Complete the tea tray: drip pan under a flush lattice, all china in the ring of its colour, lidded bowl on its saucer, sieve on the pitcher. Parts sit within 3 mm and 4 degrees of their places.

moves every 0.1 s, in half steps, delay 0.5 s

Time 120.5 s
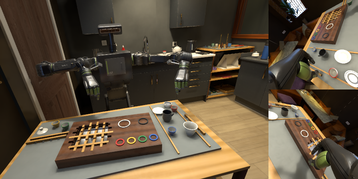C523 R435585434500600500554500416007t515531624i515563625m507544575r490540566l479539559e346545470 L563588440501600495553504585013t515473625i516433626m506456574r490459566l478461559e586557534

B502507464
B501505474
B501503484
B500501493
hold
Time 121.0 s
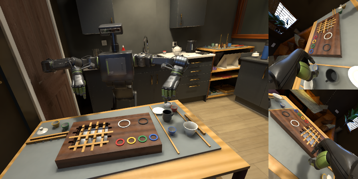C523 R414585441500600500532500405007t515531624i515563625m507544575r490540566l479539559e337545498 L540588415499600495572504569013t515473625i516433626m506456574r490459566l478461559e586557501

hold
hold
hold
R491498491500510500500t501494500i500506500
R481500480499520498500
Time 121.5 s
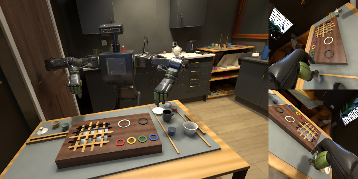C523 R407585444500600500523500403007t515531624i515563625m507544575r490540566l479539559e336545508 L530588408499600495578504562013t515473625i516433626m506456574r490459566l478461559e583557489

R469504469500534496500t500495500
R458510456500546496500
R450516445500554496500
R443522441498560496500
R443526439498562496500
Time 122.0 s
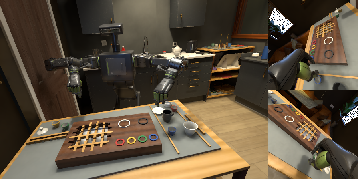C523 R406585444500600500520500402009t515530624i515564625m507544575r490540566l479539559e336545508 L530588408499600495578504563013t515473625i516433626m506456574r490459566l478461559e583557489

R444530438497562495500e522506464
R443538439496562496500e524506463
R443540439496562497500
R445544440496562497500
R446550442495562498500
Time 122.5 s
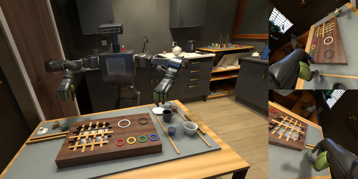C523 R395589430504600499476500403016t515525624i515568625m507544575r490540566l479539559e338547503 L530588408499600495578504563013t515473625i516433626m506456574r490459566l478461559e583557489

R447554444495558498500
R451560447495556498500
R460562455496548500500
R469558466496536500500
R481544480497522499500e531520478
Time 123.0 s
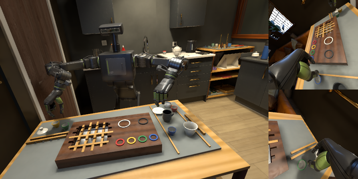C523 R380600412507600493425501433016t515525624i515568625m507544575r490540566l479539559e346551492 L530588408499600495578504563013t515473625i516433626m506456574r490459566l478461559e583557489

R489530492498510501500e520512486
R495514498e510508493
Re504502496
hold
hold
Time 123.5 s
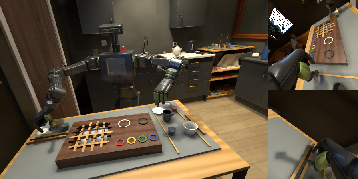C523 R368616398504599487403500475016t515525624i515568625m507544575r490540566l479539559e358560481 L530588408499600495578504563013t515473625i516433626m506456574r490459566l478461559e583557489

R501500502510500502500
R501502502520500504500
R501506502520500504500
R499512503513500503500
R499514503
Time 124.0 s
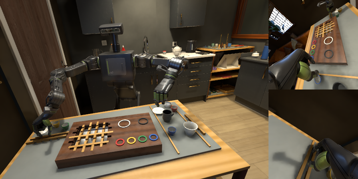C523 R366621397502599486402500480016t515525624i515568625m507544575r490540566l479539559e360561479 L530589408499600495578504563013t515473625i516433626m506456574r490459566l478461559e583557489

R497510504502500499500
R497508504
R499508503
R498508501
R499506503
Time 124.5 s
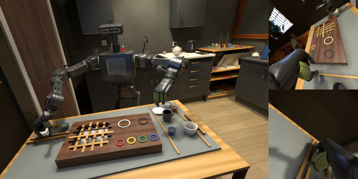C523 R367622397500600499402500480016t515525624i515568625m507544575r490540566l479539559e366562476 L530589408499600495578504563013t515473625i516433626m506456574r490459566l478461559e583557489

R497502513
R495500521
R494498523
R496498522
R496498511
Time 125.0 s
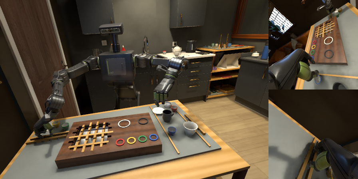C523 R366625397500600500402500480016t515525624i515568625m507544575r490540566l479539559e367563475 L530588408499600495578504563013t515473625i516433626m506456574r490459566l478461559e583557489

R498498501
R502498495
R500494496
R499482498
R499468503500498500500
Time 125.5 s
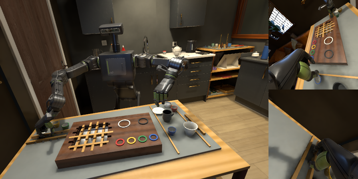C523 R366626401500600499402500480016t515525624i515568625m507544575r490540566l479539559e363564478 L530588408499600495578504563013t515473625i516433626m506456574r490459566l478461559e583557489

R500466504500488500500
R500470504498476501500
R500478504498460501500e465482524
R501484506500448500500e458482532
R502490508500442500500e454488541
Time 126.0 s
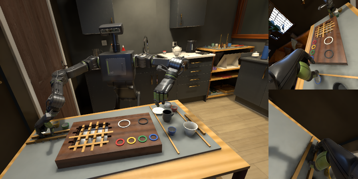C523 R366625401500600500402500480016t515525624i515568625m507544575r490540566l479539559e363563478 L530589408499600495578504563013t515473625i516433626m506456574r490459566l478461559e583557489

R503492510499436498500e453492544
R502492508499436498500
R504496507500436500500
R505500509500436500500
R505500509499436498500
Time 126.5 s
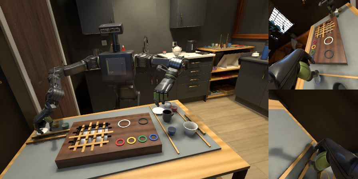C523 R366618401500600499412500452016t515525624i515568625m507544575r490540566l479539559e355558483 L530588408499600495578504563013t515473625i516433626m506456574r490459566l478461559e583557489

R504502507499438498500
R504504507500438500500
R502504508500442500500e491500513
R502506508500448500500e494498510
R503510505498462501500
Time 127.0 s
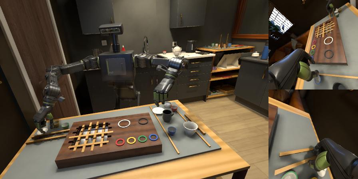C523 R367617403500600500456500410016t515525624i515568625m507544575r490540566l479539559e344557494 L530588408499600495578504563013t515473625i516433626m506456574r490459566l478461559e583557489

R500512504500476500500
hold
hold
hold
R500510504498496501500t500506500i500495500
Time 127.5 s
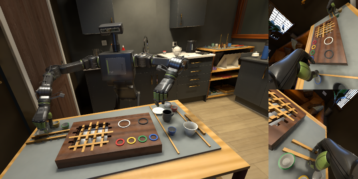C523 R369619405500600500510500400016t515525624i515568625m507544575r490540566l479539559e340558500 L530588408499600495578504563013t515473625i516433626m506456574r490459566l478461559e583557489

R500522504498494501500
R499524503500496500500t500506500i500495500
R501520502t500505500i500495500
R499510503t500504500i500495500
R499502503t500505500i500495500
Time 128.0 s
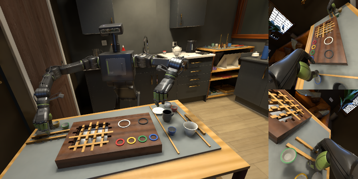C523 R369620405500600500520500402016t515525624i515568625m507544575r490540566l479539559e340559500 L530588408499600495578504563013t515473625i516433626m506456574r490459566l478461559e583557489

Rt500505500i501495500
Rt500500499
Rt500504498i501495498m500500499
Rt501508497i501493497m500500497r500500497l500500498
hold
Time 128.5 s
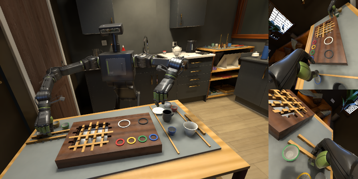C523 R369626405500600500524500403004t515533625i515561626m507544575r490540566l479539559e341561500 L530588408499600495578504563013t515473625i516433626m506456574r490459566l478461559e583557489

R501496502m500500497r500500497l501500497
R501484502m500500497r500500497
R501466502m500500497l501501498
R507444501m500500497r500500497l500500498
R516428501497500499500
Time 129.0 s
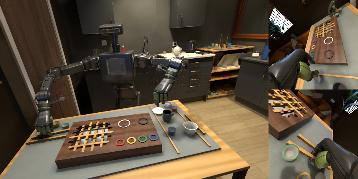C523 R369626405500600500524500403001t515534624i516558625m507544574r490540565l479539559e341562500 L530588408499600495578504563013t515473625i516433626m506456574r490459566l478461559e583557489

R537422497495502498500m500500497r500501498l500500498
R555426494493504499500e505466488
R574438492493502499500m500500497r500501499
R583450492492502497500r500501499l500501499
R589462491490504498500
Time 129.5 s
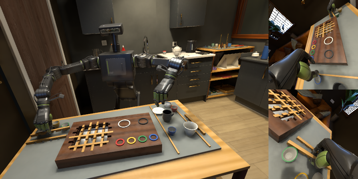C523 R369619405500600500524500403001t515535624i516558625m507544569r490540561l479540555e340559500 L530588408499600495578504563013t515473625i516433626m506456574r490459566l478461559e583557489

R593470489490504498500
R596480490490504498500r500501499
R596488490487504497500e536496460
R594496491487504497500
R596504490489504496500
